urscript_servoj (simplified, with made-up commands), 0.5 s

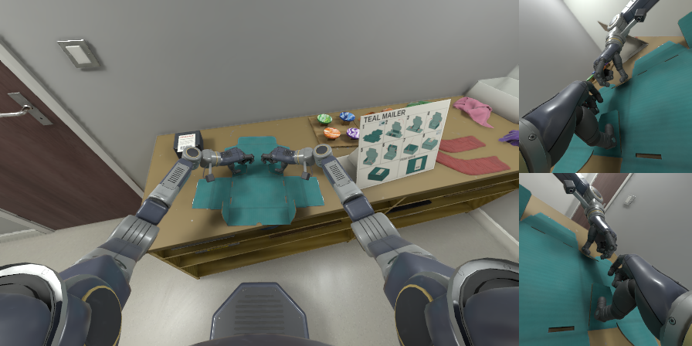R joints 23 46 -47 49 97 -60 -81, 617 -49 832, 17 46 -87, 30 82 49, 30, tips 16 15 107, 16 77 108, 6 44 74, -10 40 66, -21 39 60. L joints 27 47 -54 51 102 -57 -81, 614 54 831, 18 -46 -87, -32 81 -49, 31, tips 16 -15 107, 16 -78 107, 6 -44 74, -10 -40 66, -21 -39 59. Torso joints 561. Base. Head -1 51. Camera 110 -1 1416, 63 -1 -78, -1 -100 0
right: servoj([0.4073, 0.8065, -0.8118, 0.8622, 1.6878, -1.0506, -1.4182])
right: rq_move(175)
right: set_thumb([0.016, 0.015, 0.107])
right: set_index([0.016, 0.077, 0.108])
right: set_middle([0.006, 0.044, 0.074])
right: set_ring([-0.010, 0.040, 0.066])
right: set_little([-0.021, 0.039, 0.060])
left: servoj([0.4738, 0.8181, -0.9391, 0.8986, 1.7741, -0.9939, -1.4077])
left: rq_move(174)
left: set_thumb([0.016, -0.015, 0.107])
left: set_index([0.016, -0.078, 0.107])
left: set_middle([0.006, -0.044, 0.074])
left: set_ring([-0.010, -0.040, 0.066])
left: set_little([-0.021, -0.039, 0.059])
set_torso([0.561])
set_base([0.000, 0.000, 0.0000])
set_head([-0.0094, 0.8883])

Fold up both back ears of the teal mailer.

right: servoj([0.4189, 0.8570, -0.8631, 0.9148, 1.6006, -1.0627, -1.2699])
right: rq_move(177)
right: set_thumb([0.016, 0.016, 0.106])
right: set_index([0.016, 0.077, 0.107])
right: set_ring([-0.010, 0.040, 0.065])
right: set_little([-0.021, 0.039, 0.059])
left: servoj([0.4849, 0.8789, -0.9951, 0.9503, 1.6855, -1.0007, -1.2504])
left: rq_move(176)
left: set_thumb([0.015, -0.015, 0.106])
left: set_middle([0.006, -0.044, 0.075])
left: set_ring([-0.010, -0.040, 0.065])
left: set_little([-0.021, -0.039, 0.060])
set_base([0.000, 0.000, 0.0003])
